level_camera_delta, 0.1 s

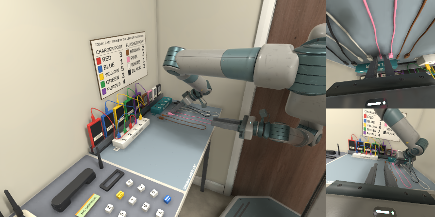R 238 456 736, -86 10 50, 50 -1 87, 26. L 60 551 1037, -64 70 32, -46 0 -89, 21. Base. Camera 569, -1 46 89, 100 1 0

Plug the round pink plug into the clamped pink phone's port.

R500500500 L499500500500500500479 B500500500
